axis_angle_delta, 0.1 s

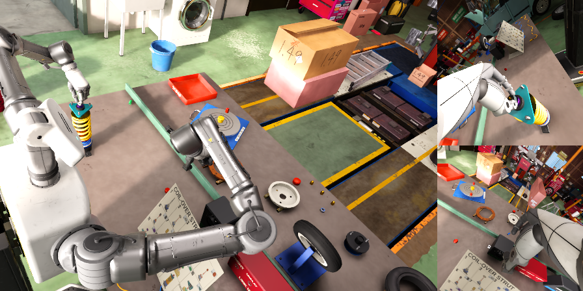R 538 -9 1276, 0 9 -100, 100 3 0, 30, tips 14 19 122, 16 82 123, 7 47 80, -11 43 71. L 359 666 1112, 1 0 -100, -33 94 0, 3, tips 16 -36 133, 21 -62 134, 7 -47 69, -11 -45 61. Base. Camera -43 -613 2171, 54 49 -68, 79 -58 21

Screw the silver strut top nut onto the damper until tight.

right position: 0.1 0.1 0.0; rotation: -0.17 0.98 0.08 0.1; gripper: 3.0; thumb: 0.0 0.0 0.0; index: -0.1 0.0 0.0; middle: 0.0 0.0 -0.1; ring: 0.0 0.0 0.0
left position: 0.2 0.1 -0.2; rotation: 0.01 0.01 -1.00 29.5; gripper: 0.0; thumb: 0.3 -2.0 -0.7; index: 0.0 1.9 -0.8; middle: 0.0 -0.1 0.0; ring: 0.0 0.0 0.0
base: 0.0 0.0 0.0
